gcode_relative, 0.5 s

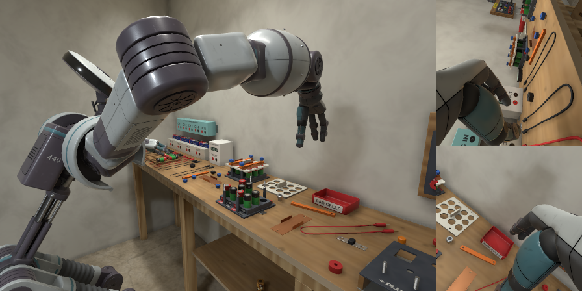R 582 -636 312, 0 0 -100, 100 0 0, 119, tips 21 -14 152, 30 130 154, 6 130 155. L 658 374 98, 77 -14 -62, -9 94 -32, 22, tips 21 -29 154, 22 -88 155, 9 -54 93. Base. Camera -193 -966 464, 70 69 -20, 70 -72 -3

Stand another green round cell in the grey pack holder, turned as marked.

T2 G91 G1 X4.7 Y99.9 Z-35.2 A14.8 B-15.5 C-12.6 S21.4
